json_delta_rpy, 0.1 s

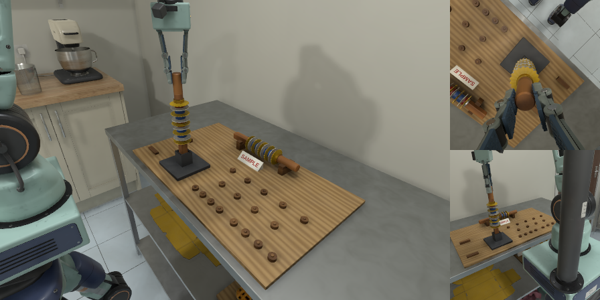R 444 120 324, 0 0 -100, -85 53 0, 25. Base. Camera 92 -548 510, 54 68 -50, 79 -62 1

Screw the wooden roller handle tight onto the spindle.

{"arm": {"position": {"x": -0.3, "y": -0.1, "z": -0.3}, "rotation": {"roll": 0.0, "pitch": 0.0, "yaw": -11.3}, "grip": 0.00}}
